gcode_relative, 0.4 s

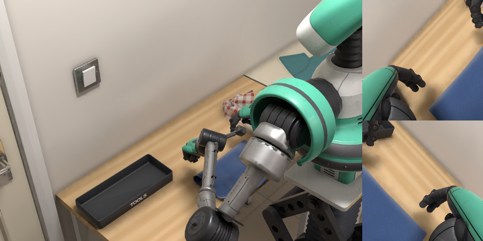R 348 -52 83, -2 6 -100, 95 31 0, 80, tips 15 -1 124, 24 94 126, 6 95 125, -10 40 66, -22 39 60. L 351 157 86, -1 -5 -100, -95 30 -1, 81, tips 15 1 124, 23 -94 126, 7 -95 125, -10 -41 66, -21 -40 60. Base. Camera -501 1024 1227, 58 -53 -62, -69 -72 -3

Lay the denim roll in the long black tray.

T1 G91 G1 X0.8 Y-1.9 Z-8.2 A0.0 B0.0 C0.7 S80.4
T2 G91 G1 X-1.4 Y-0.2 Z-6.2 A0.3 B-0.1 C3.8 S80.2
